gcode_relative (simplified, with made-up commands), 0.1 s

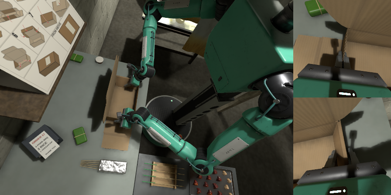R 508 -140 36, 48 -13 -87, -28 -96 0, 41. L 592 119 28, 55 -15 -82, -27 -96 -1, 3. Base. Camera 635 343 876, -26 -38 -88, -96 15 23

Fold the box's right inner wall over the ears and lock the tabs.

T1 G91 G1 X-1.0 Y-2.1 Z0.0 A0.0 B0.0 C0.0 S19.8
T2 G91 G1 X0.0 Y0.0 Z0.0 A0.0 B0.0 C0.0 S0.0
